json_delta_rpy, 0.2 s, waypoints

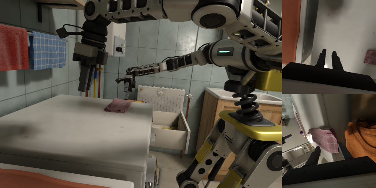R 490 -369 878, 13 81 -56, -9 -56 -83, 58. L 611 169 1017, 18 -4 -98, -19 -98 0, 20. Base. Camera 488 687 1120, -8 -97 -22, -99 7 8

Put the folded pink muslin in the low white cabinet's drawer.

{"right": {"position": {"x": -0.1, "y": -0.5, "z": -10.8}, "rotation": {"roll": 4.3, "pitch": -0.6, "yaw": 0.0}}, "left": {"position": {"x": 0.1, "y": 0.0, "z": -0.2}}, "base": {"forward": -0.1, "left": 0.1, "turn_left": 0.0}}
